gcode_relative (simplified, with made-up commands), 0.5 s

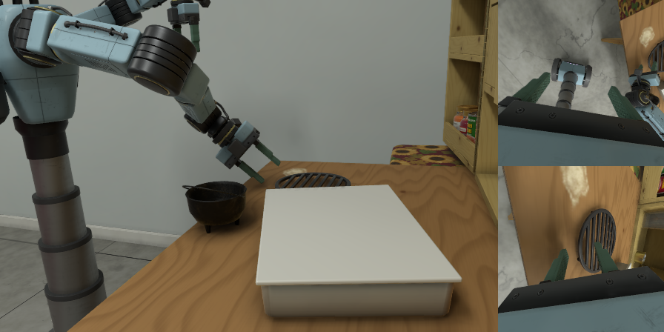R 446 -398 963, 58 -42 -70, 57 -40 72, 50. L 419 -44 1269, 0 0 -100, 0 -100 0, 110. Camera -91 -1210 1248, 49 83 -27, 85 -53 -7

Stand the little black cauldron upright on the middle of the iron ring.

T1 G91 G1 X-20.1 Y-6.9 Z68.7 A6.6 B3.4 C-10.9 S40.6
